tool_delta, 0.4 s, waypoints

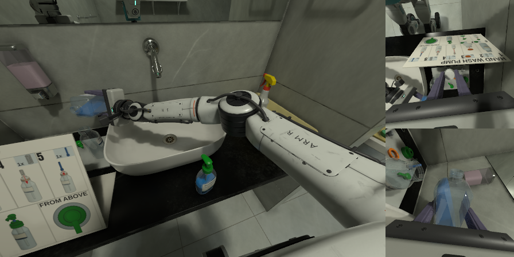R -401 269 451, -91 10 41, 3 -95 31, 72. L -450 175 192, 0 100 0, -93 0 -37, 31. Base. Camera 458, 0 67 74, 100 0 0

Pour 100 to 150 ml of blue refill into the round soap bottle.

R506499497494500485490 L500500500500500500470 B500500500
